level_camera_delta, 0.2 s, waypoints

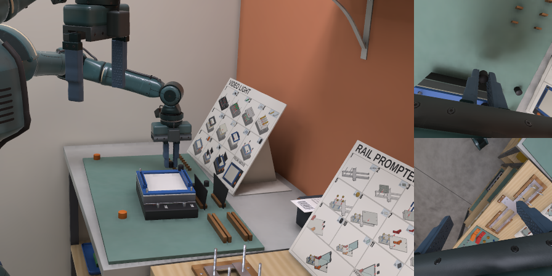R -156 175 869, 0 100 0, 37 0 93, 110. L -82 549 1630, 1 100 1, 96 -2 26, 15. Base. Camera 620, 1 28 96, 100 -4 0

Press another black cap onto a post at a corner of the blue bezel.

R500500500 L467480467499501500485 B500500500
